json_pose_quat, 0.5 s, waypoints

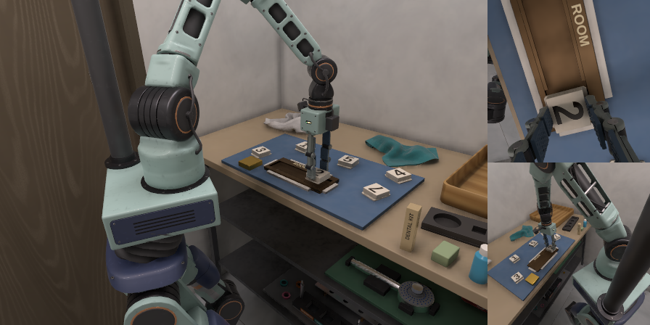R 437 102 69, -1 0 -100, 91 41 -1, 46. Base. Camera -4 -683 531, 24 87 -44, 95 -30 -6
{"arm": {"position": [0.437, 0.102, 0.069], "rotation": [0.002, -0.544, -0.839, 0.002], "gripper": 0.046}, "base": [0.000, 0.000, 0.000]}

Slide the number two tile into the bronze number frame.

{"arm": {"position": [0.439, 0.104, 0.057], "rotation": [0.002, -0.547, -0.837, 0.002], "gripper": 0.034}}
